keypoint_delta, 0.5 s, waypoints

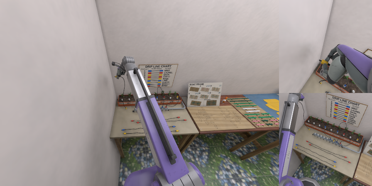R -190 413 692, -41 91 -8, -19 0 98, 0, tips 18 37 104, 19 58 104, 7 33 70, -8 28 63, -17 31 56. Base. Camera 893, 0 65 76, 100 0 0

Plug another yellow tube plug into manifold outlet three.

R506456387501501494499501503t503522483i505480485m500500500r500500498l501500501 B500500500
